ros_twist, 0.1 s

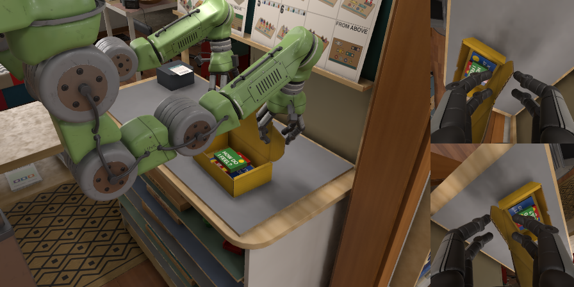R 565 -209 170, 2 20 -98, -78 62 11, 35, tips 19 -26 147, 18 26 146, -18 25 146, -18 -26 146. L 605 18 171, -5 -20 -98, 94 33 -11, 36, tips 18 26 146, 18 -25 146, -18 -26 146, -18 26 146. Base. Camera -107 -735 718, 54 62 -56, 74 -67 -2

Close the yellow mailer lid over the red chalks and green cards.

right_twist: {linear: {x: -0.021, y: 0.020, z: 0.005}, angular: {x: 0.06, y: 0.16, z: -0.86}}
right_gripper: {position: 0.036}
right_thumb: {thumb_x: 0.000, thumb_y: 0.000, thumb_z: 0.000}
right_index: {index_x: 0.000, index_y: 0.000, index_z: 0.000}
right_middle: {middle_x: 0.000, middle_y: 0.000, middle_z: 0.000}
right_ring: {ring_x: 0.000, ring_y: 0.000, ring_z: 0.000}
left_twist: {linear: {x: -0.020, y: -0.010, z: 0.005}, angular: {x: 0.06, y: 0.26, z: 0.89}}
left_gripper: {position: 0.036}
left_thumb: {thumb_x: 0.000, thumb_y: 0.000, thumb_z: 0.000}
left_index: {index_x: 0.000, index_y: 0.000, index_z: 0.000}
left_middle: {middle_x: 0.000, middle_y: 0.000, middle_z: 0.000}
left_ring: {ring_x: 0.000, ring_y: 0.000, ring_z: 0.000}
cmd_vel: {linear: {x: 0.000, y: 0.000}, angular: {z: 0.00}}
